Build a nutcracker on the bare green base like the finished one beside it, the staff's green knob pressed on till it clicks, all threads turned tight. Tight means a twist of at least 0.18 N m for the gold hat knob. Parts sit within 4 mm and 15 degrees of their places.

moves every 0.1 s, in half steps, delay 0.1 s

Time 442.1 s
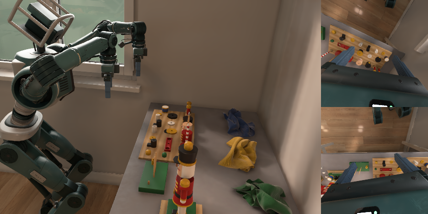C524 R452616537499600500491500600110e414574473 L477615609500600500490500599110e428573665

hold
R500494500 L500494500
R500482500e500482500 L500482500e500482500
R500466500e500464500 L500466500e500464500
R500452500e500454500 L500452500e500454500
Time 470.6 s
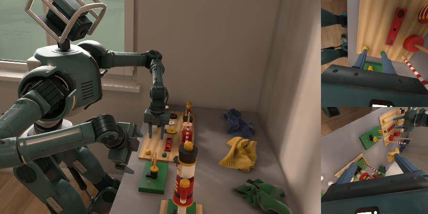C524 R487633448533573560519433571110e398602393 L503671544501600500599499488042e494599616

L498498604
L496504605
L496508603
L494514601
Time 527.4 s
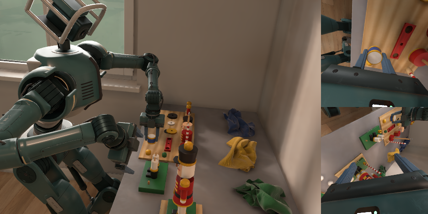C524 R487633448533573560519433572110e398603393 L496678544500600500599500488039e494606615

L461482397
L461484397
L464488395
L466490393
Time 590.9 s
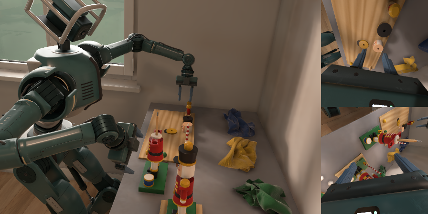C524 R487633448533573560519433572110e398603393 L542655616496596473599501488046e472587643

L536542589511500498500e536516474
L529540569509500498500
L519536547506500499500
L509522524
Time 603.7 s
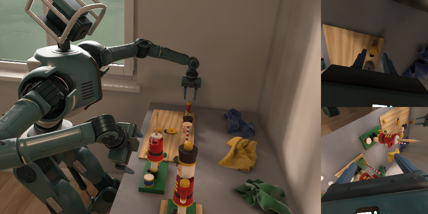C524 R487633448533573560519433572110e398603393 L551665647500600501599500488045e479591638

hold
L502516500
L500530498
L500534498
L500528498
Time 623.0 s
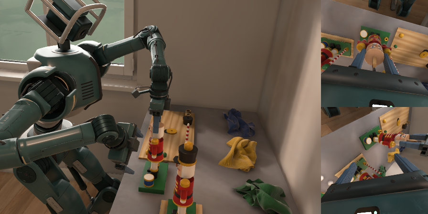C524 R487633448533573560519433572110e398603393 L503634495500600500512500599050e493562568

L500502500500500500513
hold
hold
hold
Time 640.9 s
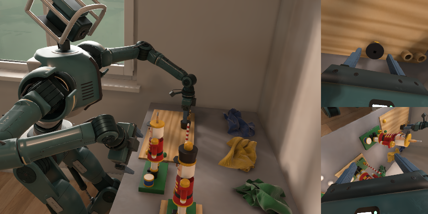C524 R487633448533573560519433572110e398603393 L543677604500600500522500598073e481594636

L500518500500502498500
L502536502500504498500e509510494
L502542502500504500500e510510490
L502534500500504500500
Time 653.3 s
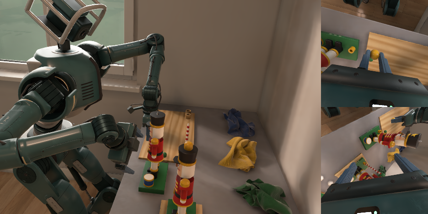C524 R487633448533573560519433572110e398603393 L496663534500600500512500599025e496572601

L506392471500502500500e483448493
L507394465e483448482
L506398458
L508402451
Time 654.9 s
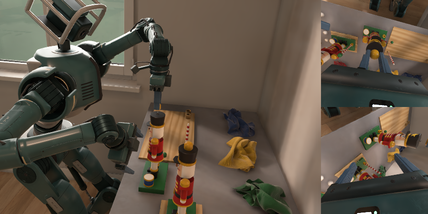C524 R487633448533573560519433572110e398603393 L503611495501600500512500599025e489555569

L502500500500502500500
hold
L500500500500500500500
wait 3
L500502500
L502506500
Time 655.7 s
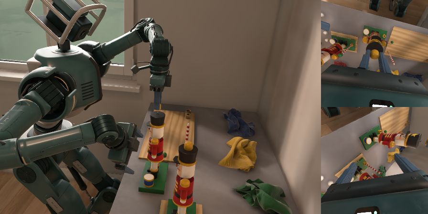C524 R487633448533573560519433572110e398603393 L503611495501600500513500599025e489555569

L502510502
L502510502
L502510500
L502510500
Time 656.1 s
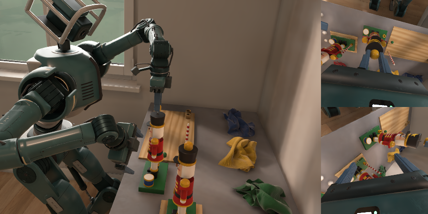C524 R487633448533573560519433572110e398603393 L504613495501600500513500599025e490556569

L500510500
L500508500
L500506500
L500506500
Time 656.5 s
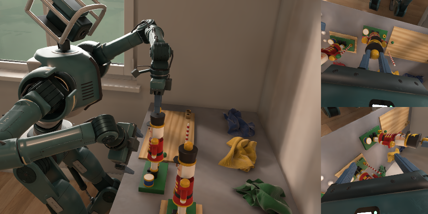C524 R487633448533573560519433572110e398603393 L504615495500600500513500599025e490556569

L500506500
hold
hold
hold
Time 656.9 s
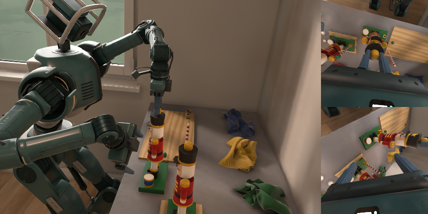C524 R487633448533573560519433572110e398603393 L504616495501600500513500599025e491557569

L500502500
hold
L500502500
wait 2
L500500500500542500500
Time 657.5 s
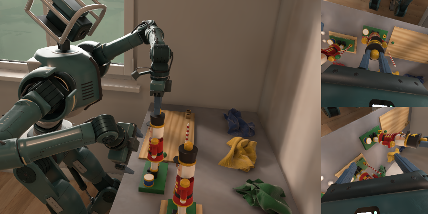C524 R487633448533573560519433572110e398603393 L504616495501600500513500599025e491557569

L500500500500584498500e509516504
L502500500500602498500
L500500500500604500500e511520504
L500500500500604500500
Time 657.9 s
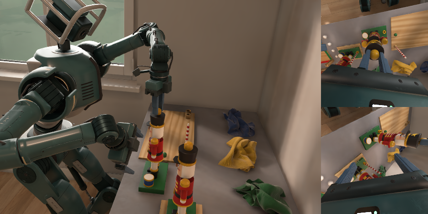C524 R487633448533573560519433572110e398603393 L504616495501600500558500582025e493560570

L500500500500604498500
L500500500500604498500e508518502
L500500500500604498500
L500502500502604498500
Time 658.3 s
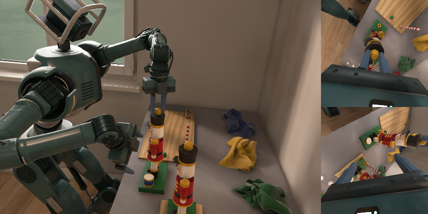C524 R487633448533573560519433572110e398603393 L504617495500600499599500510025e495565570

L500502502502604498500e506516499
L500502500500604498500
L500502500500604498500
L502502500500604498500e504514499
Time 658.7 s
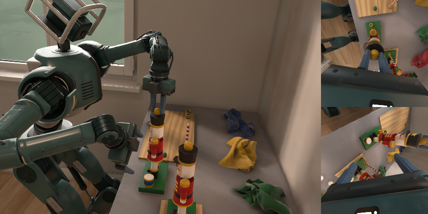C524 R487633448533573560519433572110e398603393 L504617495501600499584499446025e496568570

L500502500500604498500
L500502500500604498500
L500502500502604500500e504516501
L500502500502604500500
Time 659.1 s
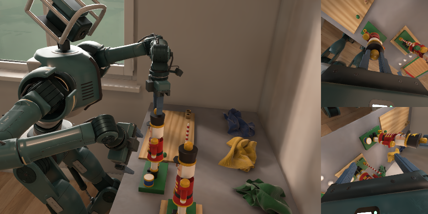C524 R487633448533573560519433572110e398603393 L504617495501600499524499403025e497572570

L500502500500604498500
L500502500500604498500e502510498
L502502502500604498500
L500502500502604498500
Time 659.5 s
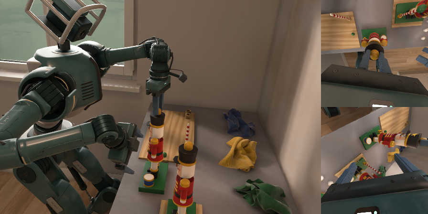C524 R487633448533573560519433572110e398603393 L504617495501600499450500413025e498575569

L500502500502596498500e501506496
L500502500502562500500
L502502502500524500500
hold
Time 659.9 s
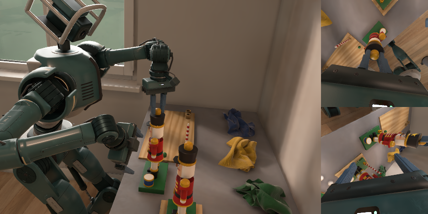C524 R487633448533573560519433572110e398603393 L504617495501600500408500461025e498576569

hold
L500502500500500500510
L500502500500500500507
hold
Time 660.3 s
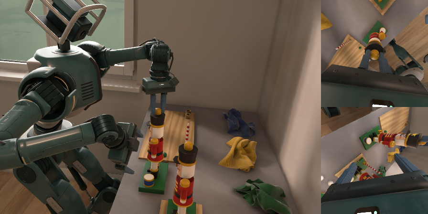C524 R487633448533573560519433572110e398603393 L504617495501600499407500462027e498576569

hold
L500498500500492500500
L500498500500456500500
L500500500500416502500
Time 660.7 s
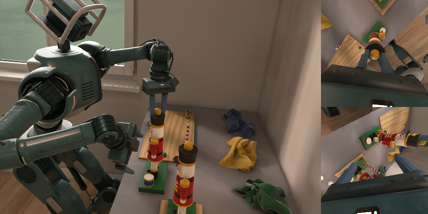C524 R487633448533573560519433572110e398603393 L504617495501600499410500457032e498576569

L500500500500396502500e498488502
L500500500500392500500
L500500500500392500500
L500500500500392502500e496484501
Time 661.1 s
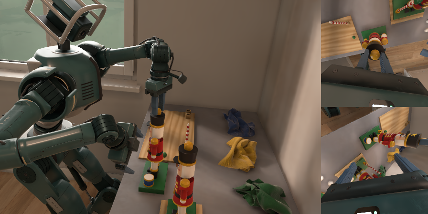C524 R487633448533573560519433572110e398603393 L504617495501600500454500411032e498574569

L500500500500392502500
L500500500500392500500
L500500500500392500500e495484503
L500500500498392502500
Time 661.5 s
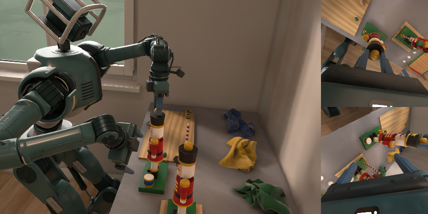C524 R487633448533573560519433572110e398603393 L504617495501600500541500409032e497571570

L500500500498392502500
L500500500500392502500e492478500
L500500498500392502500
L500498498500392500500
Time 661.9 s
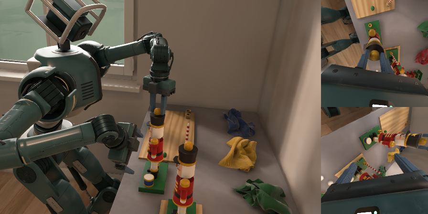C524 R487633448533573560519433572110e398603393 L504617495500600499590499456032e496568570

L500500500500392500500
L500500500500392502500e490478500
L498500502500392502500
L500498500500392502500
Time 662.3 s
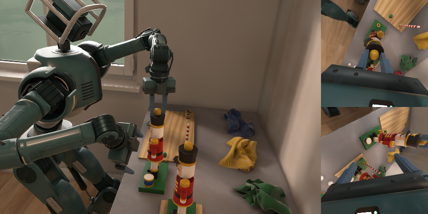C524 R487633448533573560519433572110e398603393 L504617495501600499594500533032e494564570

L500500500500392502500e488476498
L500502500500392500500
L500500500500392500500
L500500500498392502500e486476497
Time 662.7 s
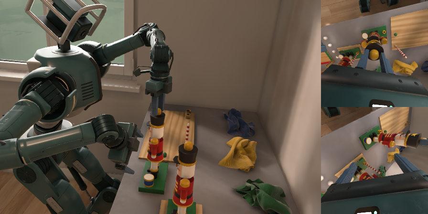C524 R487633448533573560519433572110e398603393 L504617495501600500533500594032e491558569

L500500500498392502500
L500500500500392500500
L500500500500394500500e483474493
L500498500500392502500
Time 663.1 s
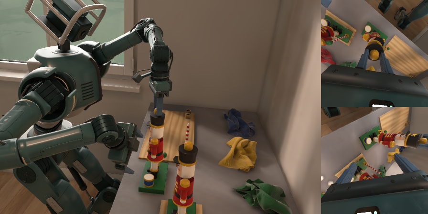C524 R487633448533573560519433572110e398603393 L504617495501600500456501590032e488553568

L498500500500392502500e479472492
L500500500500400500500
L500500500500436500500
L500500500498476500500
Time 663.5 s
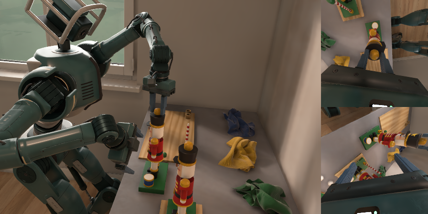C524 R487633448533573560519433572110e398603393 L504617495501600500407501537032e484548567

hold
L500500500500500500484
hold
hold
